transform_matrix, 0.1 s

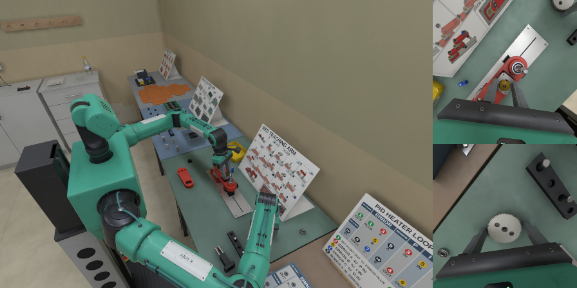R 571 -317 817, 0 0 -100, -82 57 0, 85. L 556 1 920, 10 -18 -98, -87 -50 0, 31. Base. Camera 183 -775 1713, 32 75 -58, 91 -42 -4
right matrix: -0.574 -0.819 0.002 0.571 -0.819 0.574 0.000 -0.317 -0.001 -0.002 -1.000 0.817; gripper: 0.085
left matrix: 0.487 -0.867 0.101 0.556 -0.848 -0.498 -0.181 0.001 0.208 0.003 -0.978 0.920; gripper: 0.031
base: 0.000 0.000 0.000

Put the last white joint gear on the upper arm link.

right matrix: -0.574 -0.819 0.003 0.572 -0.819 0.574 0.000 -0.317 -0.001 -0.003 -1.000 0.815
left matrix: 0.488 -0.867 0.100 0.556 -0.848 -0.498 -0.181 0.001 0.207 0.003 -0.978 0.920
